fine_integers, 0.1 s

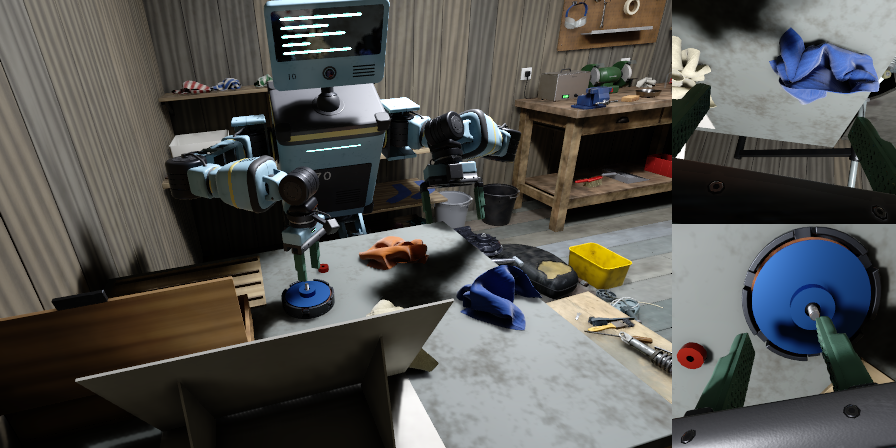R 553 -151 75, 1 0 -100, 78 -63 1, 50. L 588 195 173, 52 -8 -85, 14 99 -1, 110. Base. Camera 1360 -221 558, -90 16 -42, 20 98 -7
55267,-15108,7511,28307,13595,149,5018,58828,19463,17307,1770,25874,-595,11000,0,0,0

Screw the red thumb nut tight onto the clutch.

51738,-13509,7261,28334,13593,24,5018,58823,19457,17296,1768,25873,-591,11000,-1,-1,-4
